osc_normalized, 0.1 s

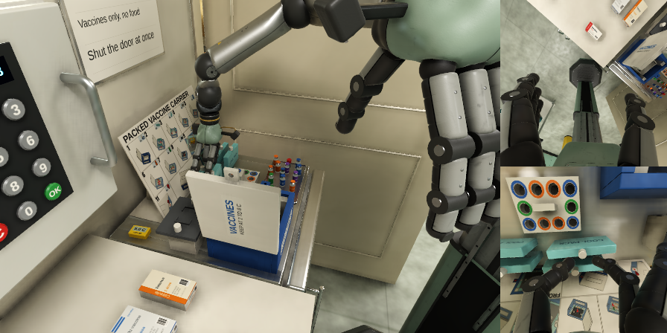R 461 -582 117, 4 6 -100, 53 85 7, 26, tips 0 -23 145, 23 102 129, 0 21 147, -23 102 129. L 406 61 527, 0 0 -100, 0 -100 0, 126, tips 0 76 145, 23 -74 147, 0 -74 147, -23 -74 147. Base. Camera 595 230 665, -26 -78 -57, -95 31 1

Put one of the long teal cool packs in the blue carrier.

[-0.003, -0.001, -0.044, 0.000, 0.000, 0.000, 0.59, 0.000, 0.000, 0.000, 0.000, 0.000, 0.000, 0.000, 0.000, 0.000, 0.000, 0.000, 0.000, 0.000, 0.000, 0.000, 0.000, 0.000, 0.000, -1.00, 0.000, 0.000, 0.000, 0.000, 0.000, 0.000, 0.000, 0.000, 0.000, 0.000, 0.000, 0.000, 0.000, 0.000, 0.000]
